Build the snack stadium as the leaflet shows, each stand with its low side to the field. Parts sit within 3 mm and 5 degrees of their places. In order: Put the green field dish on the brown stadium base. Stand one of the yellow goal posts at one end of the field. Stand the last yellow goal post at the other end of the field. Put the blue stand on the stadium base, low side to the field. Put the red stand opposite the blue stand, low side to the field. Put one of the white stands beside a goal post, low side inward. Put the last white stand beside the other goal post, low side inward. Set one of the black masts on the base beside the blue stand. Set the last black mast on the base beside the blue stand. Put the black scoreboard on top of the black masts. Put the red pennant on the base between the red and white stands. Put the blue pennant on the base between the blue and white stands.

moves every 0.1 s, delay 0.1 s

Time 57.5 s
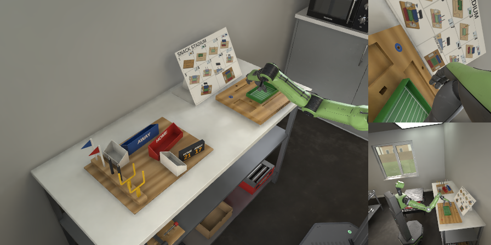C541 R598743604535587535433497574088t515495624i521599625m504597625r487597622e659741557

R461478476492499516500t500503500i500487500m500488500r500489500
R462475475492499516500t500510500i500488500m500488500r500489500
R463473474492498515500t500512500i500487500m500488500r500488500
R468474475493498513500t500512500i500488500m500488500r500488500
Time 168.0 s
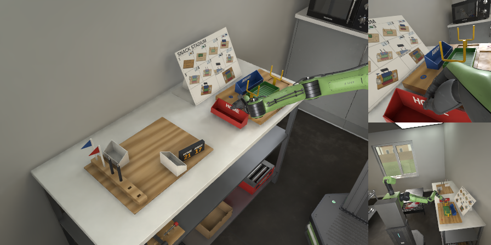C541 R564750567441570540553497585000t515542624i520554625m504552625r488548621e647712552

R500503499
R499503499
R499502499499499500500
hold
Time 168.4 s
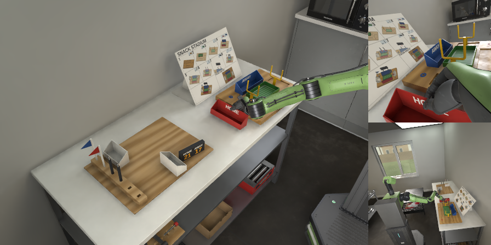C541 R564752567440570539553498585000t515542624i520554625m504552625r488548621e647713552

hold
hold
R500500499t499520491i500486494m500495498r500497498
Rt500499500i500499500m500499500r500499500
Rt500499500i500502500m500502500r500502500
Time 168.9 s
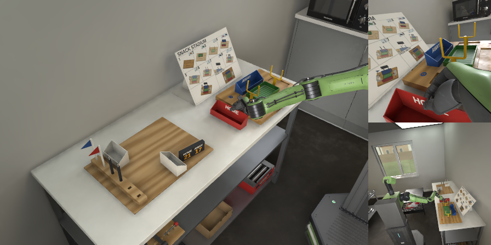C541 R564752567440570538552499585000t515541625i521554625m504552625r488548621e647713552

Rt500498500i499503500m500503500r500503500
Rt500498500i499504500m500504500r500505500
Rt500492499i500508500m500508500r500511500
Rm500508500r500509500
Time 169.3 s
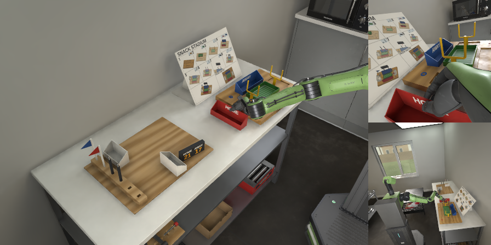C541 R564752567440570538552499585005t515537625i520558625m504556625r488553621e647713552

Ri501503500r500508500
hold
hold
R501496500501500500500
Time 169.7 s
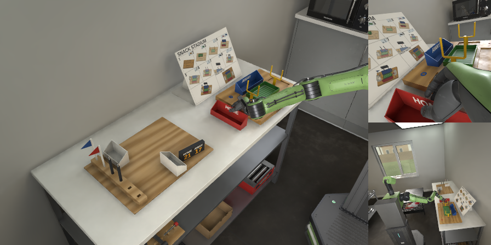C541 R564752567440570538552499585017t515530624i521563625m504563625r488562621e647713552

R501490500501501501500
R500483500502501501500r500501500
R500476500503500501500
R499475501505497500500
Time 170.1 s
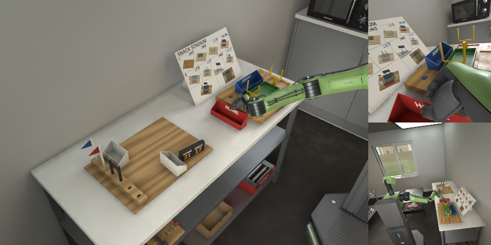C541 R564747567439569540553497585017t515530624i521563625m504563625r488563621e647712552

R497480504507492499500t500501500
R495487506509488497500
R495492505509486495500
R495495503509486494500
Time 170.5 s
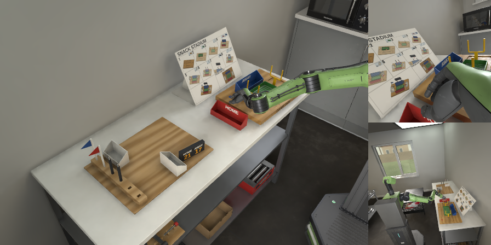C541 R562739569436566539541487590017t516531624i521563625m504563625r488564621e647707558

R495495500509486494500
R496496499509486494500
R496497498509486494500
R497498496509486494500
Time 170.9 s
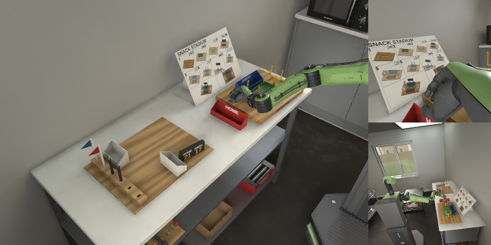C541 R560738569434567535520471594016t516531624i521563625m504563625r488564621e649703564

R497499495509487493500
R498499493509487493500
R498500492508487493500
R499502491508487493500
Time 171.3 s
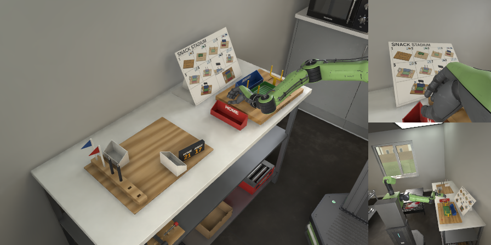C541 R559737566435569530498458591016t516531624i521563625m504563625r488564621e650699568

R500503491509487492500
R501504490509487492500
R501505489509487492500
R502505488508488493500
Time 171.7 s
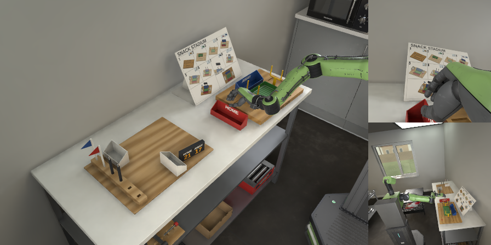C541 R559739562437573527476449582016t516531624i521563625m504563625r488564621e651694571

R503505489507489493500
R502505492505492495500
hold
hold
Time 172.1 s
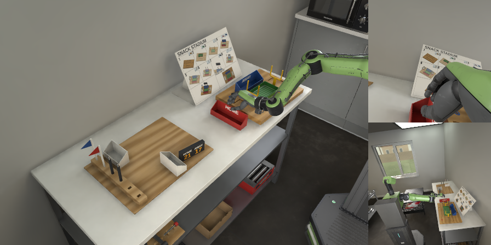C541 R560741558440576525460444573016t516531624i521563625m504563625r488564621e651690573

hold
hold
hold
R501500500
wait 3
R500498500
R500494500e500495500
R500488500e500488500
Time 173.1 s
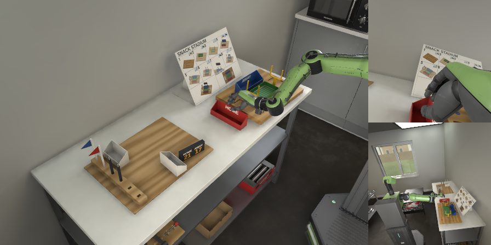C541 R561741558440576526461444573016t516531624i521563625m504563625r488564621e651690573

R501481500e500481500
R501476500e500477500
R501472500e499475500
R500471500e499475500
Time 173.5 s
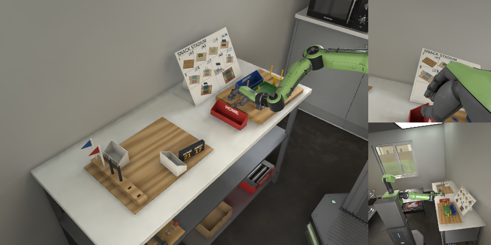C541 R560734558440576526461444573016t516531624i521563625m504563625r488564621e651683573

R500473501e499476500
R501475501e500477500
R501476501e500477500
R501476500e500477500
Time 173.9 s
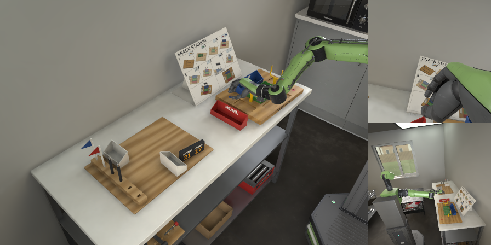C541 R560722558440575526461443573016t516531624i521563625m504563625r488564621e650672572

R501476501e500477500
R501476501e500477500
R501475501e500477500
R501475500e500477500
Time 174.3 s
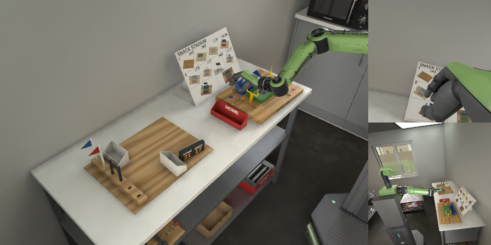C541 R560712558440575526461443573016t516531624i521563625m504563625r488564621e650662572

R501475500e500477500
R501478500e500478500
R501483501e501480501
R501490501e501487501
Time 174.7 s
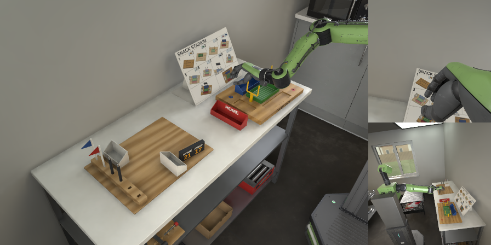C541 R560703558440575526461444573016t516531624i521563625m504563625r488564621e650653572

hold
hold
hold
R500499499
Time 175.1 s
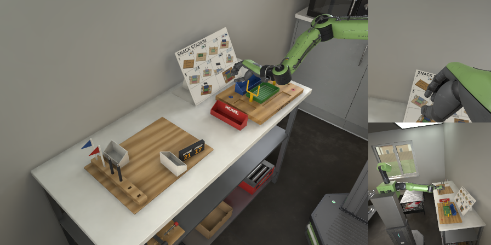C541 R561700559440576525461444573016t516531624i521563625m504563625r488564621e651649573

hold
B502500500
B511500498
B523500496
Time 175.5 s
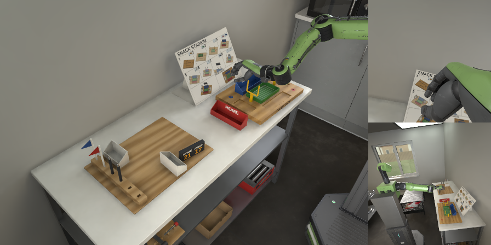C541 R561700558440576525461444573016t516531624i521563625m504563625r488564621e651649572

B528500495
B520500496
B508500493
B500500482
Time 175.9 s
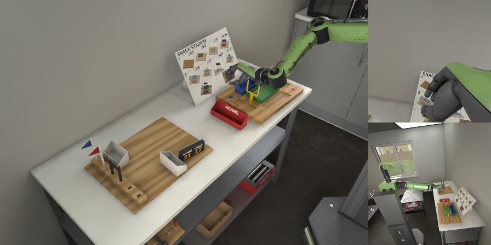C541 R554701552440576526461444573016t516531624i521563625m504563625r488564621e645649566

B498500470
R503499504 B499500468
B500500480
R496500495
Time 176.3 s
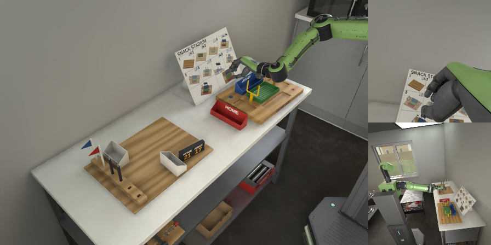C541 R560700568442576530467444576016t516531624i521563625m504563625r488564621e651649574

hold
hold
hold
hold
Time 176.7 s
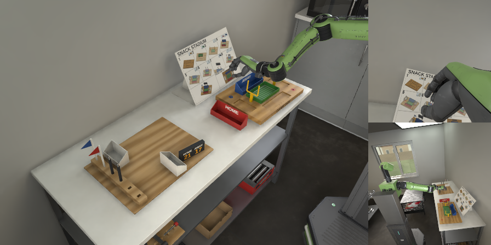C541 R560700568443576531467444576016t516531624i521563625m504563625r488564621e651649575

hold
hold
hold
hold
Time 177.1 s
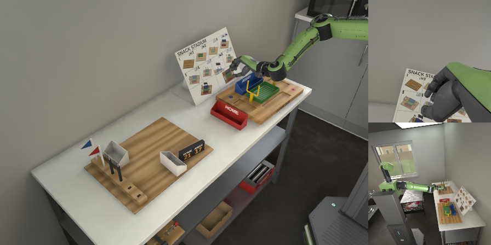C541 R560700568442576531467444576016t516531624i521563625m504563625r488564621e651649575

hold
R499506500502497496500
R498512499504493491500
R497516498506491488500
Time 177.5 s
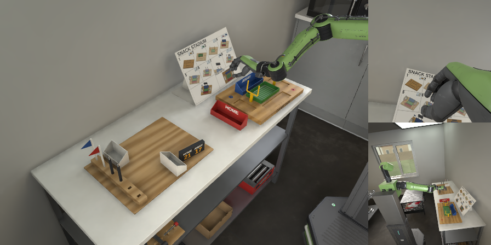C541 R560701569444577531465444575016t516531624i521563625m504563625r488564621e651649575

R497517498506489487500
R497518499507488488500
R498518499507488488500
R499517498507488488500
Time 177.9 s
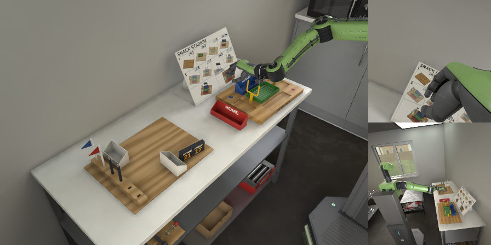C541 R559708568453583530444446563016t516531624i521563625m504563625r488564621e652651575

R499517498507487488500
R499517499508487489500
R500516499508487489500
R500516498508487490500
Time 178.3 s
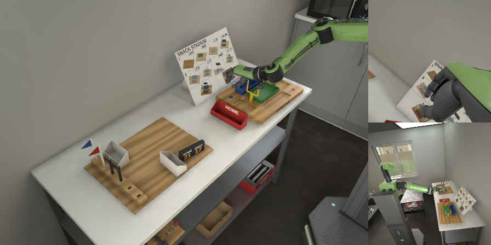C541 R559716568463587532425451545016t516531624i521563625m504563625r488564621e654654575

R501516499508487490500
R501515499508486491500
R501514499508486491500
R502514499508486491500
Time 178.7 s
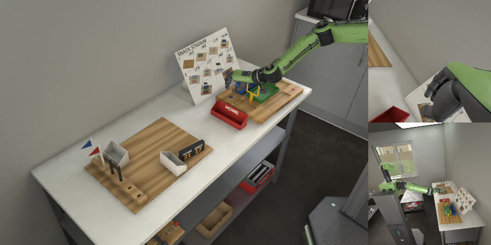C541 R559723568469588536412459523016t516531624i521563625m504563625r488564621e655656575

R502515499509485492500
R502514499509485492500
R502513499508485493500
R503513499508485494500
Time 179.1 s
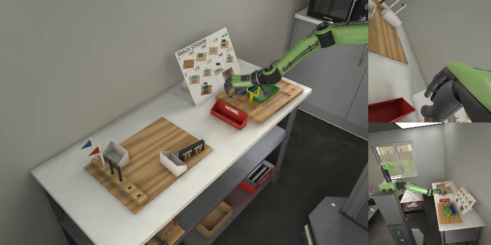C541 R560729567471586541405469499016t516531624i521563625m504563625r488564621e657658575

R503513499509485494500
R503513499509485495500
R503512499509484495500
R503511499509484496500
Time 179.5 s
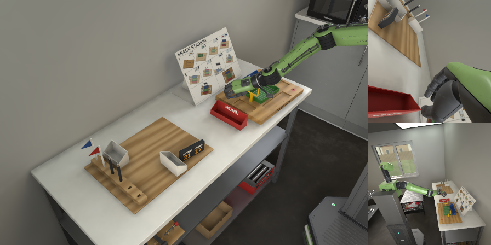C541 R561734567469583546406479474016t516531624i521563625m504563625r488564621e658661575

R504511499509484496500
R504511499509484497500
R504511499509484497500
R504510499508484498500
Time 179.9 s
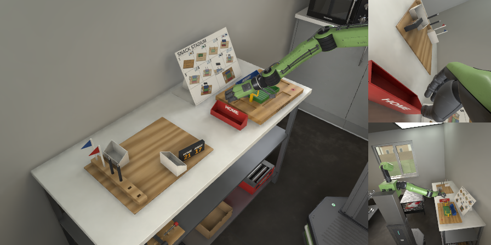C541 R562739567462579548414489450016t516531624i521563625m504563625r488564621e660663575

R504509498508484499500
R504507499508486499500
R504506499506489500500
R503503500503494500500
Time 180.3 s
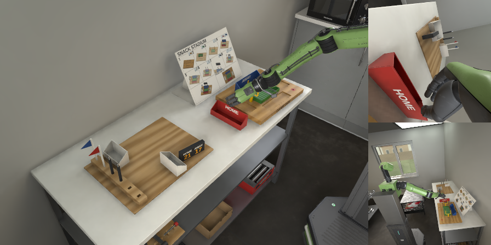C541 R563743566453574548428498431016t516531624i521563625m504563625r488564621e661665575

R501501500
hold
hold
hold
R500505499
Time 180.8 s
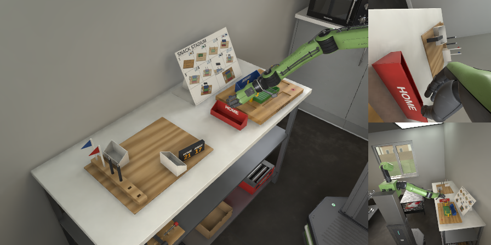C541 R564744567450572548431500427016t516531624i521563625m504563625r488564621e662665575

R500511499501501501500
R500515499
R500515499
R500514500500500501500
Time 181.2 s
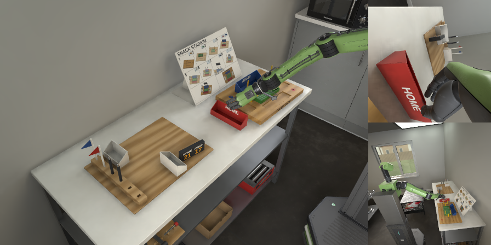C541 R564748566450572549431500428016t516531624i521563625m504563625r488564621e663670573

R500512500
R500508499
hold
hold
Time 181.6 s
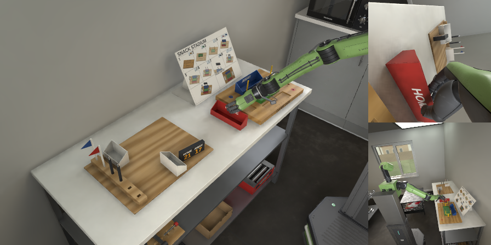C541 R564753566449571548431500428016t516531624i521563625m504563625r488564621e664676569

hold
Rt499503500i500496500m500495500r500496500
hold
Rt500503500i500496500m500495500r500496500
Rt500503500i500496500m500495500r500496500
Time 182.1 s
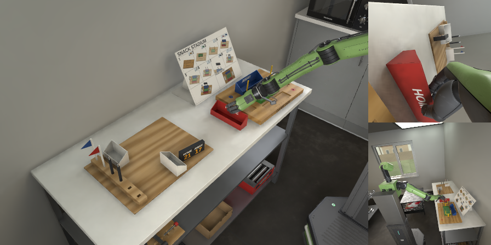C541 R564753566449571549431500428011t515533624i521560625m504559625r488561621e663676569

Rt500503500i500496500m500495500r500496500
Rt500503500i500495500m500495500r500496500
Rt500503500i500495500m500496500r500496500
Rt500504501i500495500m500500499r500496500
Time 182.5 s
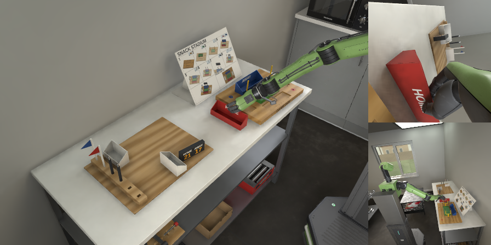C541 R564753566449571548431500428003t515537624i521555625m504554626r488556621e663676569

R501496500t501506498i500496498m500497498r500493500
R501491501t503522490i499488494m501492496
R500484499501501499500t505535480i498480489m501488494
R500478495500503499500t505538477i498479488m501487493
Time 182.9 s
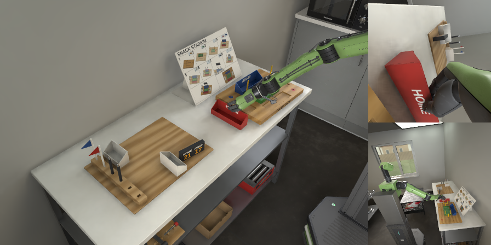C541 R564751566450571549431500428000t515539624i521552625m504553625r488549621e663674570

R501477489500508499500t505536479i498477488m501485492r500499500
R503479483500513500500i498476487
R506480479499517500500
R510479479499518501500
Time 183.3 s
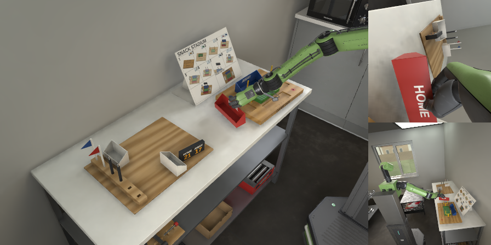C541 R564743563456572554423501436000t515541623i521553625m503553625r488547621e662667574

R514478480500519502500
R517476482500519502500
R520474483500518503500
R523473484500518504500
